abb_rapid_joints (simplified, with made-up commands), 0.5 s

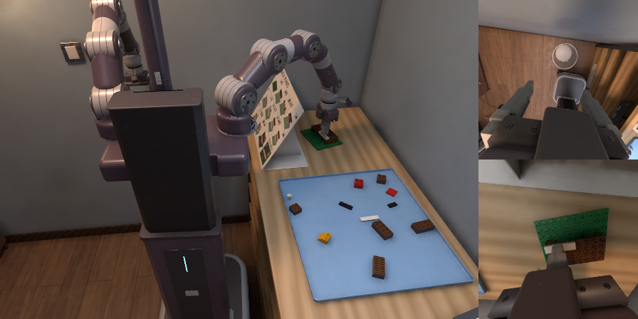R joints 51 58 22 65 0 35 -160, 363 -568 59, 0 0 -100, 95 32 0, 0. L joints 5 31 19 93 0 37 -5, 477 225 197, 0 0 -100, 0 -100 0, 94. Torso joints 803. Base. Camera -866 -194 886, 79 0 -62, -3 -100 -4
T_ROB_R: MoveAbsJ [51.4,57.9,21.9,64.7,0.1,35.2,-160.0], v10, fine, tool0;
T_ROB_R: g_MoveTo 0.0;
T_ROB_L: MoveAbsJ [5.1,31.2,19.3,92.5,0.0,37.0,-5.1], v10, fine, tool0;
T_ROB_L: g_MoveTo 94.0;
Set_torso [802.6];
Set_base [0.0,0.0,0.0];

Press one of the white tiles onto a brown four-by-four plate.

T_ROB_R: MoveAbsJ [51.5,60.8,21.8,62.6,0.1,34.5,-160.1], v30, fine, tool0;
T_ROB_R: g_MoveTo 0.1;
T_ROB_L: MoveAbsJ [5.0,31.4,19.2,92.3,-0.1,37.2,-4.9], v10, fine, tool0;
